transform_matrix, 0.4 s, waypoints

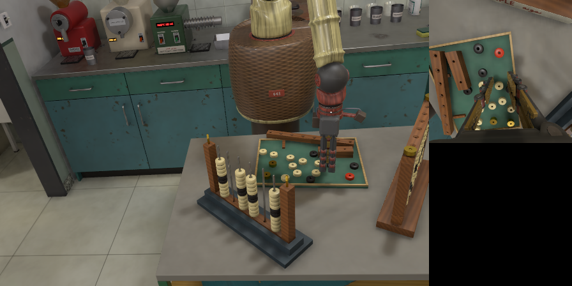R 603 123 68, -1 0 -100, 97 -22 -1, 35. Base. Camera 1549 -78 781, -83 -12 -54, -6 99 -12
matrix: 0.225 0.974 -0.012 0.603 0.974 -0.225 -0.001 0.123 -0.003 -0.012 -1.000 0.068; gripper: 0.035
base: 0.000 0.000 0.000

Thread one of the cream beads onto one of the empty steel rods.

matrix: 0.370 0.929 -0.007 0.542 0.929 -0.370 -0.001 0.107 -0.004 -0.006 -1.000 0.064
